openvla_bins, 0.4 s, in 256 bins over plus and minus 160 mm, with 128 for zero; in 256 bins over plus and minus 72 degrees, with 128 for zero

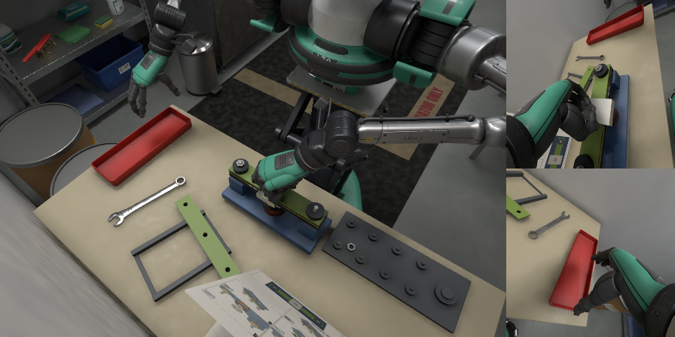R -259 -182 876, 4 60 80, -74 55 -38, 96, tips 15 -12 123, 21 106 124, 4 106 125, -13 107 122, -28 104 102. L 50 45 700, 4 60 80, 100 1 -6, 4, tips 19 -33 106, 18 -61 108, 6 -44 67, -9 -40 59, -21 -39 54. Base. Camera 1542, -3 -60 -80

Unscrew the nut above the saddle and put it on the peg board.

128 128 128 128 128 128 255 128 128 128 128 128 128 128 128 128 128 128 128 128 128 128 129 128 128 125 86 72 0 128 128 128 128 128 128 128 128 126 127 127 127 128 127 127 128 128 128
